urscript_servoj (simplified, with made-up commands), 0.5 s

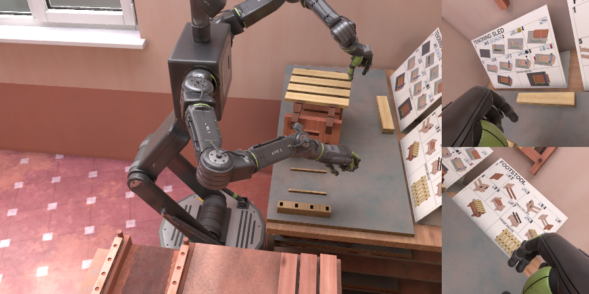R joints 79 73 -93 118 34 -35 57, 518 -261 940, 33 10 -94, 90 27 34, 35, tips 15 22 124, 24 72 125, 7 72 125, -10 40 66, -22 39 59. L joints 120 20 -119 86 83 -83 102, 575 143 1052, -2 1 -100, -76 -64 1, 35, tips 14 -9 124, 15 -73 125, 6 -45 63, -11 -43 56, -22 -42 51. Torso joints 409. Base. Camera 344 -1376 1972, -15 74 -65, 99 16 -4
right: servoj([1.3801, 1.2721, -1.6288, 2.0658, 0.5972, -0.6161, 1.0023])
right: rq_move(162)
right: set_thumb([0.015, 0.022, 0.124])
right: set_index([0.024, 0.072, 0.125])
right: set_middle([0.007, 0.072, 0.125])
right: set_ring([-0.010, 0.040, 0.066])
right: set_little([-0.022, 0.039, 0.059])
left: servoj([2.0891, 0.3557, -2.0744, 1.5065, 1.4495, -1.4427, 1.7792])
left: rq_move(162)
left: set_thumb([0.014, -0.009, 0.124])
left: set_index([0.015, -0.073, 0.125])
left: set_middle([0.006, -0.045, 0.063])
left: set_ring([-0.011, -0.043, 0.056])
left: set_little([-0.022, -0.042, 0.051])
set_torso([0.409])
set_base([0.000, 0.000, 0.0000])

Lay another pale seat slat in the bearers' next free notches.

right: servoj([1.3823, 1.2734, -1.6289, 2.0659, 0.6013, -0.6160, 0.9994])
right: set_index([0.024, 0.073, 0.125])
right: set_ring([-0.010, 0.040, 0.065])
right: set_little([-0.021, 0.039, 0.059])
left: servoj([1.9166, 0.5128, -2.0886, 1.3841, 1.3074, -1.0107, 1.4149])
left: rq_move(163)
left: set_ring([-0.010, -0.043, 0.056])
set_base([0.000, 0.000, 0.0002])
